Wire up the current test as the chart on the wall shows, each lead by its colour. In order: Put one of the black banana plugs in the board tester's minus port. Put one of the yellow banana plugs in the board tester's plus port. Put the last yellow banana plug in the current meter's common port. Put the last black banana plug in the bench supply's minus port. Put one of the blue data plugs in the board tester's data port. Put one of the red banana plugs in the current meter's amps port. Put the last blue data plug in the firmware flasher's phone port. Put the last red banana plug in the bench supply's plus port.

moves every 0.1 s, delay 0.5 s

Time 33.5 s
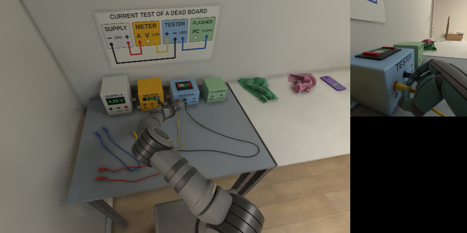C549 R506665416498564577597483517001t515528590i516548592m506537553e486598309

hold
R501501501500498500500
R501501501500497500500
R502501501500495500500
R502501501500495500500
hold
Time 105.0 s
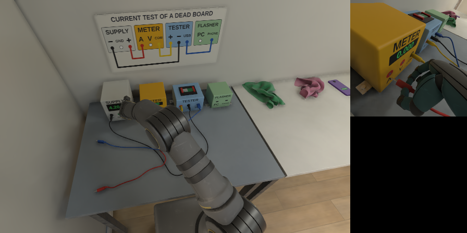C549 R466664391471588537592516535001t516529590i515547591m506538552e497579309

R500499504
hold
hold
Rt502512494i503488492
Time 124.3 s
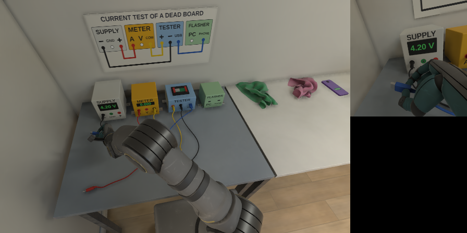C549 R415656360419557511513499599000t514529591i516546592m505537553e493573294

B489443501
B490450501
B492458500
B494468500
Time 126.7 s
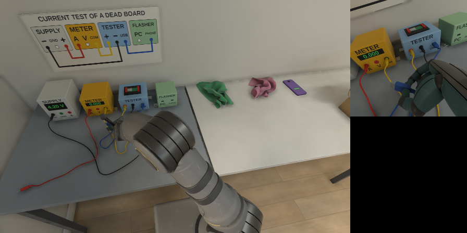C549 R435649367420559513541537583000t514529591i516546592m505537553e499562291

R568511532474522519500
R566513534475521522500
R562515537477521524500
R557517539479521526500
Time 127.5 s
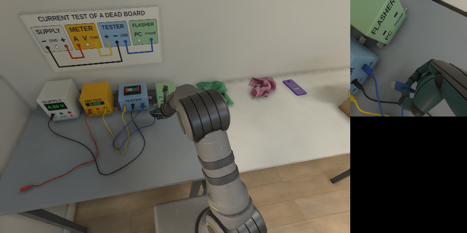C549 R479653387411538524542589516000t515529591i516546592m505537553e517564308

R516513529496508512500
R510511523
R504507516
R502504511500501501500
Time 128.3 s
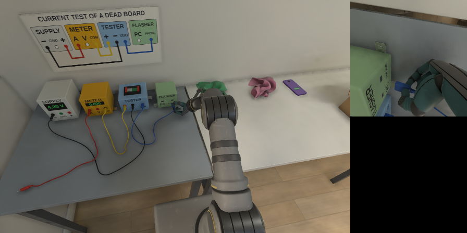C549 R498662409411508545502599487000t515529591i516546592m505537553e531585327

hold
hold
hold
R500500499
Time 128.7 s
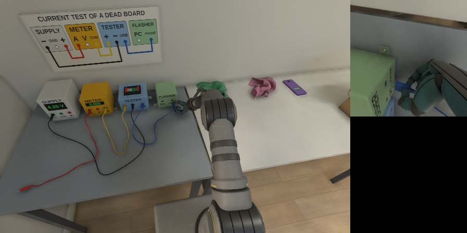C549 R498663411411507545501599487000t515529591i516546592m505537553e531587327

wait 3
R500500501503500499500
R500499502505499499500
R499499503505499499500
R500499504
R499500505502500500500
R499500506t505523483i505479482
R499500506
R500499505
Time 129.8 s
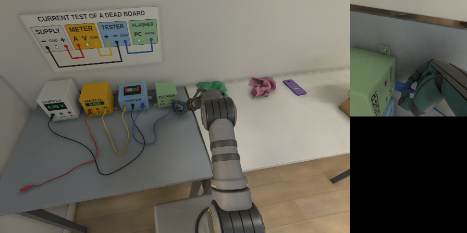C549 R498662411411506545502599490000t515529591i516546592m505537553e531587327

R500500503
hold
hold
hold
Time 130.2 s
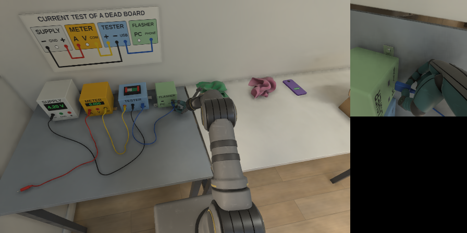C549 R497663412411506545502600492000t515529591i516546592m505537553e531588327

R500499500
R500499498
R501500496
R501500494
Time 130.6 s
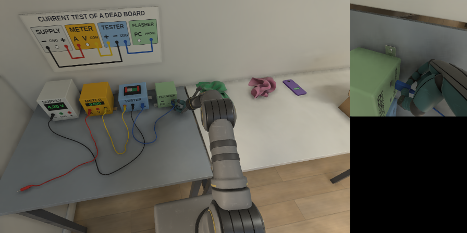C549 R497662414411505545502600492000t516529591i516546592m505537553e531589328

R501500495
hold
hold
hold
R501499500503499499500
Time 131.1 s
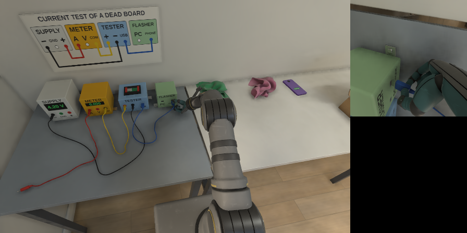C549 R497663412411505545502600492000t516529591i516546592m505537553e531587327

R501499500506499499500
R501499500509498499500e500498499
R501499500510498499500
hold
hold
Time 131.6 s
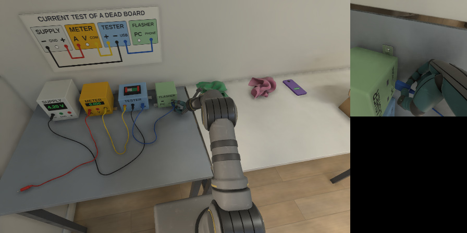C549 R497663412411505545502600492000t516529591i516546592m505537553e531587327

R501500500
hold
hold
R500500501501500501500
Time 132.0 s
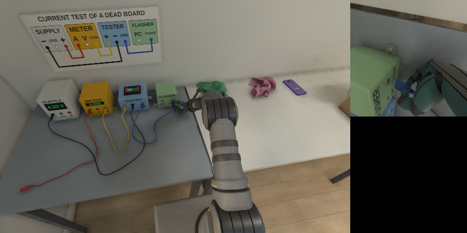C549 R498662411410502543504600502000t516529591i516546592m505537553e531586327

R500500502502501502500
R500500503
R500500504
R499500505
R499500505
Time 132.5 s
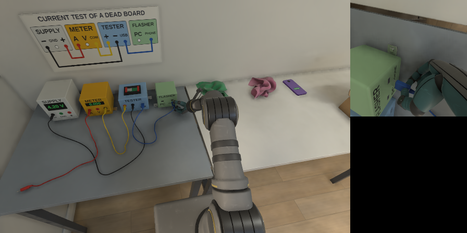C549 R498662412410502543504600504000t516529591i516546592m505537553e532586327

hold
hold
hold
R500499502
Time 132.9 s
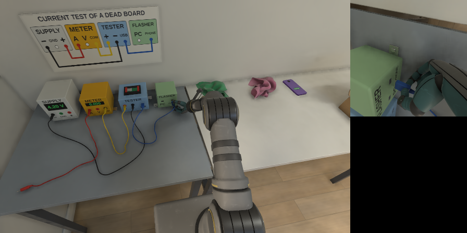C549 R498662413410500544502600505000t516529591i516546592m505537553e532587327

R500499503
R500499504
R500499505
R500499505
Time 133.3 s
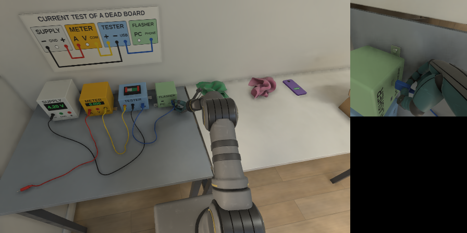C549 R497662414410499544502600506000t517529591i516546592m505537553e532588328

R500499506
R500499506
R500498507
hold
hold
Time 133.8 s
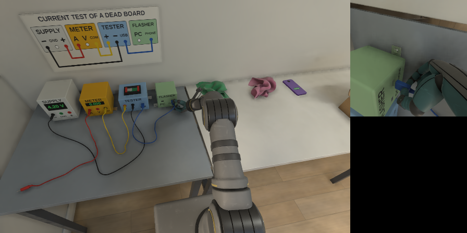C549 R497662414410500544502600506000t517529591i516546592m505537553e532589328

hold
R499499503
hold
hold
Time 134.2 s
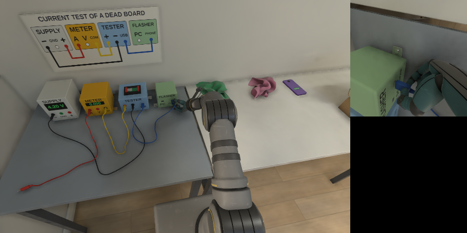C549 R497662415410500544502600505000t517529591i516546592m505537553e532589329

R499499503501501500500
R499499503502503500500
R498499503503505501500
R498499503503506501500
R498500503503506501500
R498500503503505501500
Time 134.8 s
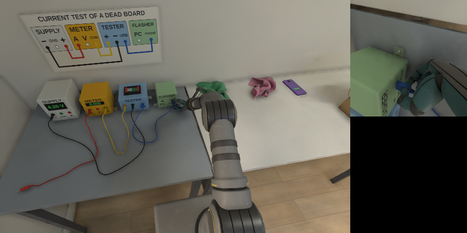C549 R497662416410500544502600505000t517529591i516546592m505537553e532589329

hold
R499499503501502500500
hold
hold
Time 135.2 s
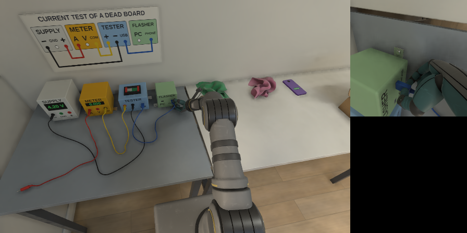C549 R497662416413498549502600508000t517529591i516546592m505537553e532588328

hold
R500499500
R500499499
R500499498t502523484m500501500
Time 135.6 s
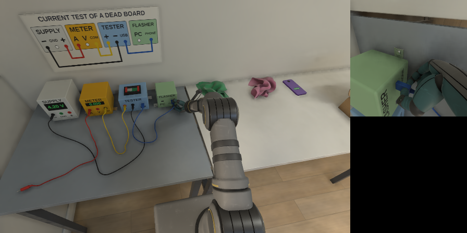C549 R497662416415497552502599510000t517529591i516546592m505537553e532587328

hold
hold
hold
Rt501518489i504483487
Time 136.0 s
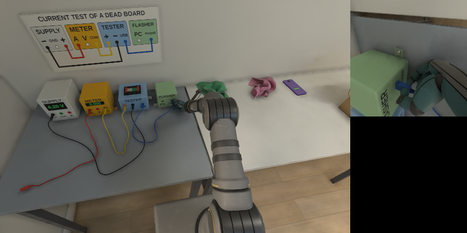C549 R497662416415497552502599510000t517529591i516546592m505537553e532587327

R501499499t500507497i501493497
Rt500499500i500501500
R502500500t500499500
R502500501t500498500i500502500
R503500501t500497500i500502500
R506500501t500494499i499507499m500499501
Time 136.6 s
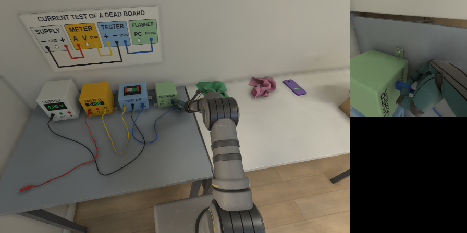C549 R497662415415497552502599510000t517529591i516546592m505538553e532586327

R510499499t499492499i499510499m500499504
R515496496t498496499i499508499m500500505
R519490493t498499500m500500505
R520479487i500501500m500500505
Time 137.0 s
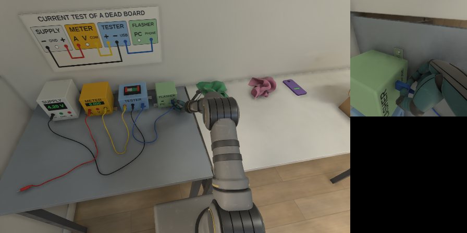C549 R497662416415497552502599510003t517527591i515547593m505538553e532586327

R519470482t499501500m500499504
R516469480m500499503
R513473482
R508482488m500500501
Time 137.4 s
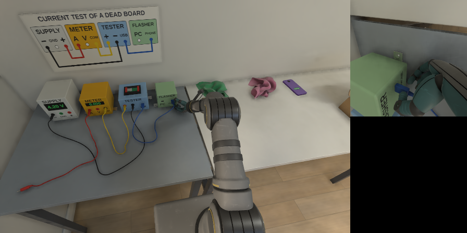C549 R501662415415497552502599510014t515521590i514557592m505537557e534585327

hold
hold
hold
hold
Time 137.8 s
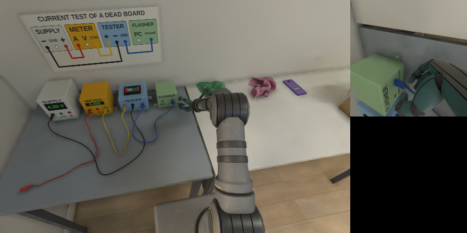C549 R506653410415497552502599510012t514522590i514557592m505536561e536576322

R497497492501496497500
R494494483502492493500
R489492472504485487500
R484492465506479482500
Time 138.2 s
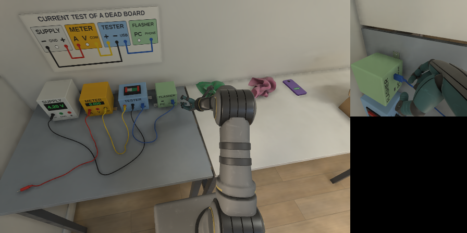C549 R508650407415497552502599510012t514522590i514557592m505537562e536573320

R478494459508474478500
R473496454510471477500
R468498449513470477500
R465500446515470478500
R462502443517471480500
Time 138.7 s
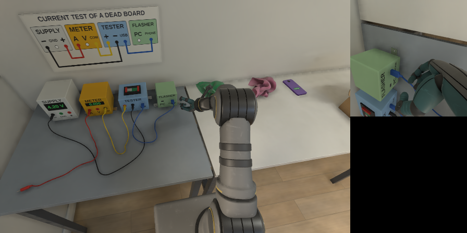C549 R506649403411501546508599512012t514522590i514557592m505537562e535570318

R461504441518471482500
R460505440519472485500
R459506440521472487500
R458507440522472489500
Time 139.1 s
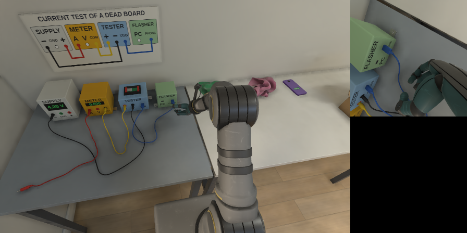C549 R496648385404524515528591531012t514522590i514557592m505537562e530560307

R458509440523472491500e493490478
R459510439523472493500e490493482
R460511440524472495500e485496486
R461513441525471498500e481500491
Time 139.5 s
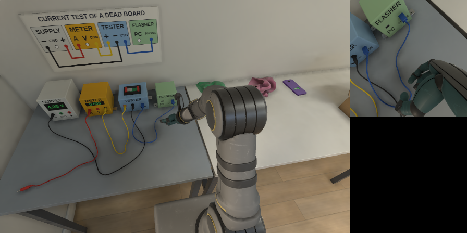C549 R483650365410543492530575559012t514522590i514557592m505537562e527554297

R462513444526470500500
R465514449527470503500
R468514454527471506500
R472516460525472508500
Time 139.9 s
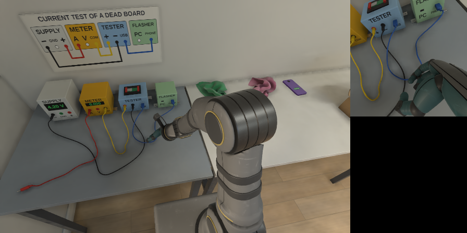C549 R471653347418554479517557581012t514522590i514557592m505537562e526551292

R476517466522474509500
R481517473516480507500
R486515479510486505500
R491511487505493503500
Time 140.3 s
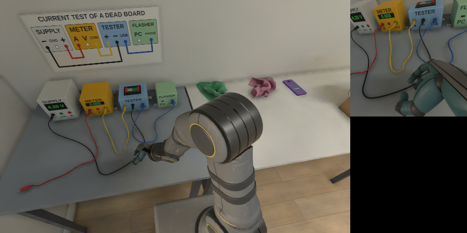C549 R457658326428563469483528595012t514522590i514557592m505537562e516553290

hold
hold
hold
hold
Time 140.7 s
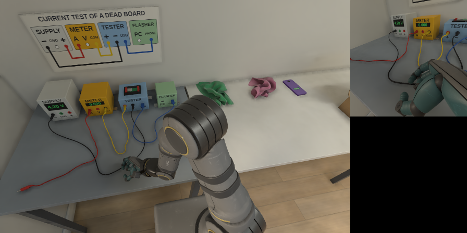C549 R449664315432564465457503590012t514522590i514557592m505537562e507560296

hold
hold
R501499501
hold
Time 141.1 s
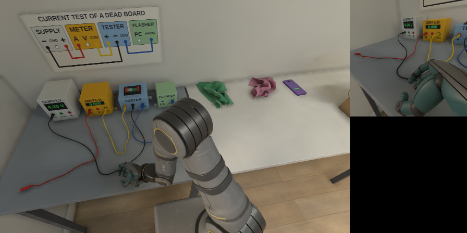C549 R447666312432564464453500588012t514522590i514557592m505537562e505561297

hold
R501500501 B500503500
B502510500
B504521500
R499500501 B505532500
B507542500
B508550500
B510557500
B510563500
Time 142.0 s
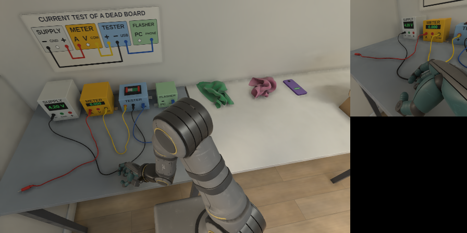C549 R447666312432564464453499588012t514522590i514557592m505537562e502562297

B511566500
R500500500 B511567500
B511566500
B510564500
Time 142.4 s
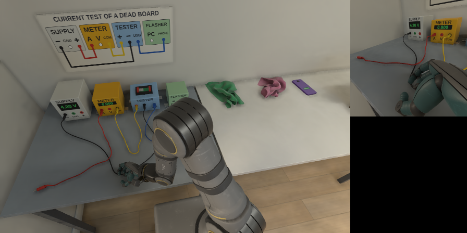C549 R447666312432564464453500588012t514522590i514557592m505537562e501561297

B510559500
B509553500
B507545500
B506536500
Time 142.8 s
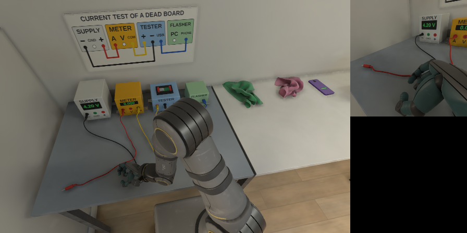C549 R447666312432564464453500588012t514522590i514557592m505537562e501561297

B504525500
B502514500
hold
hold
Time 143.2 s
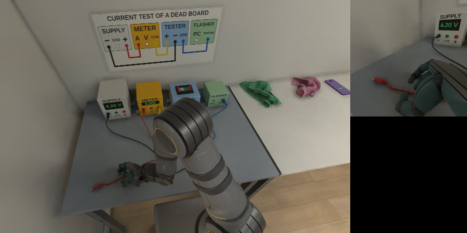C549 R448666312432564464453500588012t514522590i514557592m505537562e503561297

hold
hold
R494501497
R488503495
